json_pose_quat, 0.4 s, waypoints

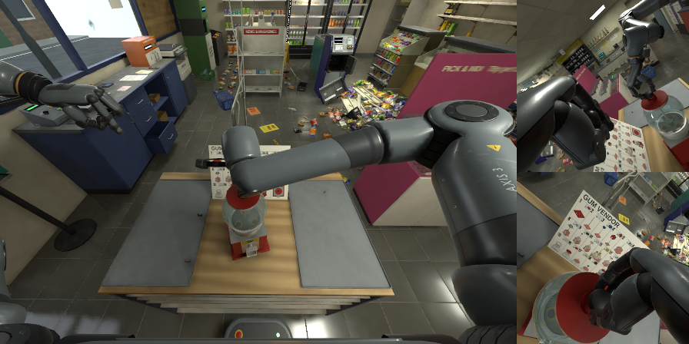R 475 51 382, -17 0 -99, 99 0 -17, 26, tips 16 25 123, 25 67 125, 6 67 124, -13 42 57. L 519 361 564, 9 -40 -91, -19 89 -41, 0, tips 24 -44 81, 23 -47 124, 6 -44 75, -13 -41 67. Base. Head 0 46. Camera 130 0 804, 70 0 -72, 0 -100 0
{"right": {"position": [0.475, 0.051, 0.382], "rotation": [0.058, -0.704, -0.706, 0.060], "gripper": 0.026, "thumb": [0.016, 0.025, 0.123], "index": [0.025, 0.067, 0.125], "middle": [0.006, 0.067, 0.124], "ring": [-0.013, 0.042, 0.057]}, "left": {"position": [0.519, 0.361, 0.564], "rotation": [0.023, -0.100, 0.973, -0.207], "gripper": 0.000, "thumb": [0.024, -0.044, 0.081], "index": [0.023, -0.047, 0.124], "middle": [0.006, -0.044, 0.075], "ring": [-0.013, -0.041, 0.067]}, "base": [0.000, 0.000, 0.000], "head": [0.000, 0.802]}

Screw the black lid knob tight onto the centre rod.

{"right": {"position": [0.477, 0.051, 0.383], "rotation": [0.071, -0.883, -0.461, 0.041], "gripper": 0.011, "thumb": [0.019, 0.043, 0.118], "index": [0.024, 0.059, 0.122], "middle": [0.006, 0.060, 0.121], "ring": [-0.013, 0.041, 0.057]}, "left": {"position": [0.520, 0.362, 0.564], "thumb": [0.024, -0.044, 0.080], "ring": [-0.013, -0.040, 0.067]}}
